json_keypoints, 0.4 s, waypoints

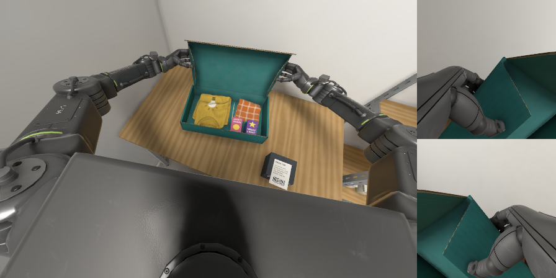R 657 -194 1063, 3 98 -17, 100 -2 9, 55, tips 12 5 104, 18 73 105, 3 73 105, -11 75 102, -22 73 92. L 664 184 1064, 0 -99 -17, -100 2 -9, 51, tips 13 -8 105, 18 -72 106, 3 -73 105, -11 -75 102, -23 -76 91. Base. Camera 113 11 1490, 40 7 -91, 18 -98 0
{"right": {"points": [652.6, -311.8, 1084.3, 619.0, -193.1, 1060.1, 694.1, -194.4, 1066.8], "thumb": [12.2, 5.3, 104.2], "index": [17.7, 73.4, 105.4], "middle": [3.3, 73.4, 105.2], "ring": [-10.7, 74.5, 102.3], "little": [-22.4, 72.7, 92.3]}, "left": {"points": [664.3, 302.6, 1084.2, 628.3, 185.1, 1060.3, 699.4, 183.7, 1066.8], "thumb": [12.7, -8.4, 104.7], "index": [17.9, -72.1, 105.7], "middle": [3.3, -72.7, 105.5], "ring": [-10.6, -74.7, 102.3], "little": [-22.7, -76.2, 91.3]}, "base": [0.0, 0.0, 0.000]}

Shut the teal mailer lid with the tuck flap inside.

{"right": {"points": [652.6, -311.3, 1084.1, 616.9, -192.4, 1059.7, 696.5, -193.9, 1066.8], "thumb": [13.0, 1.6, 104.2], "index": [17.9, 74.2, 105.3], "ring": [-10.8, 74.3, 102.3], "little": [-23.3, 75.5, 91.1]}, "left": {"points": [664.4, 302.1, 1083.8, 623.5, 184.7, 1059.5, 704.7, 183.2, 1066.9], "thumb": [12.7, 0.6, 103.7], "index": [17.8, -74.5, 105.6], "middle": [3.3, -73.9, 105.5], "ring": [-10.6, -74.5, 102.3], "little": [-22.7, -76.4, 91.5]}, "base": [-0.1, 0.1, 0.000]}
